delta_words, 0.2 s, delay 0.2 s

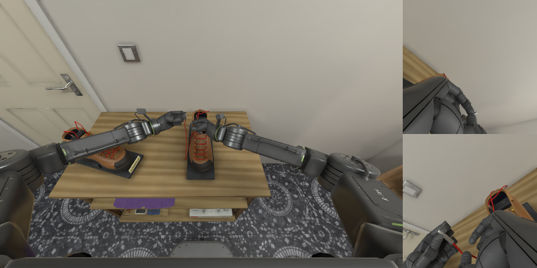R -49 441 412, -99 15 8, 14 40 91, 6, tips 15 26 90, 15 53 92, 5 36 62, -8 34 56, -18 33 50. L -57 405 430, 99 -13 -4, -8 -35 -93, 0, tips 15 -32 90, 16 -44 92, 5 -37 55, -8 -35 49, -18 -35 44. Base. Head 0 50. Camera 718, 0 77 64, 100 0 0

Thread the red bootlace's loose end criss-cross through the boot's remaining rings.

R left 17 down 3 away 2 close 1t500500500i500500500m500500500r500500499l500500500 L right 0 open 1t500496498i501504498m500500501r500500500l500500500 B500500500 E500500
